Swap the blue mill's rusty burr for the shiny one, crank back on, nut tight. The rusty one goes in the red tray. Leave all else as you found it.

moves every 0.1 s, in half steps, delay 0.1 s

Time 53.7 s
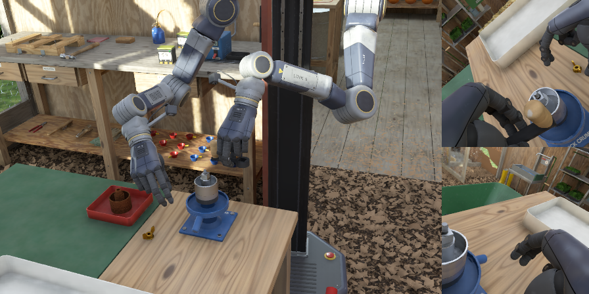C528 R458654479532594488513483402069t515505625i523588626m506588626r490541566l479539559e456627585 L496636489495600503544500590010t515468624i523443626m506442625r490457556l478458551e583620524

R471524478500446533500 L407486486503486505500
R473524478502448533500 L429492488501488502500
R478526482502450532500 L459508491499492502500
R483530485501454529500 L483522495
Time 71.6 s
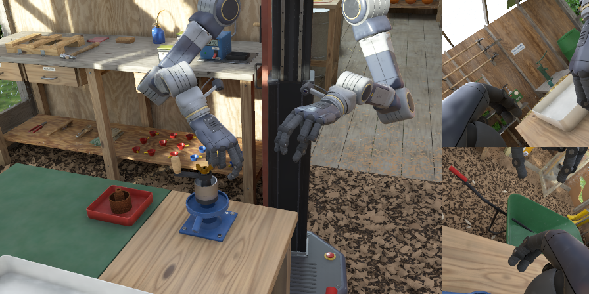C528 R495637477500600500574500432053t517509624i524577625m506578625r490540566l478539560e448612560 L531618462454576455555564553052t515487625i524419626m507419625r490460566l478461559e619632547

R464498478498494499500t498506500
R457500497500494500500t496504500
R457500516500494500500t495501500
R467502533500492500500t495499500e485502527
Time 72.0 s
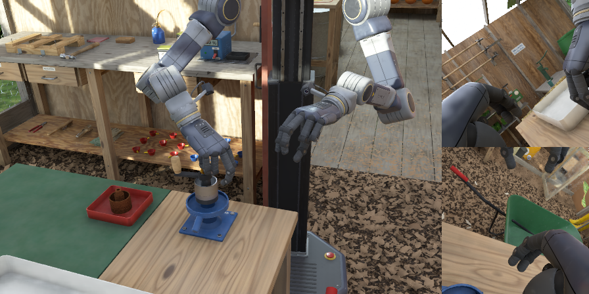C528 R489637472500600500577500436044t519518624i524577625m506578625r490540566l478539560e447609557 L532619462454576455555564553052t515487625i524419626m507419625r490460566l478461559e620632547

R480502544500492500500t496496500
R500500548500494500500t498495500
R519500544500494500500t500494500
R535498532500494500500t501495501
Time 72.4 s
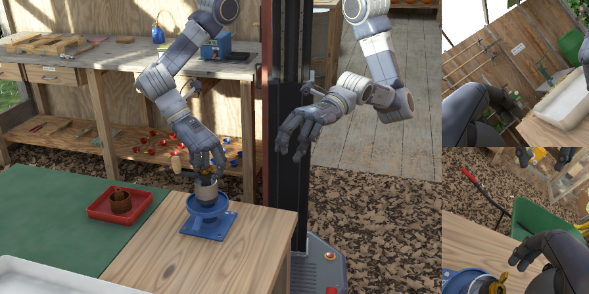C528 R485637480500600500580500440044t512519624i524577625m506578625r490540566l478539560e445611564 L531619462454577455555564553052t515487625i524419626m507419625r490460566l478461559e620631547

R545498516500494500500t503496501
R545500495500494500500t504499500
R539500477500494500500t505502500
R524498465500494500500t505504500
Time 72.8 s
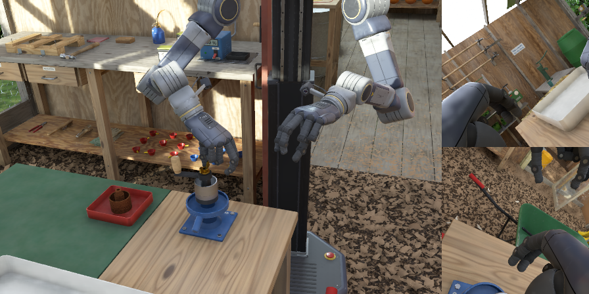C528 R493638483500600500583500444053t512510625i524577625m506578625r490540566l478539560e447613564 L531618462454577455555564553052t515487625i524419626m507419625r490460566l478461559e619631547

R506498460500494500500t503507500
R487498463500494500500t500508500
R470498472498494499500t498507500
R459500489498494499500t496504500e487484495
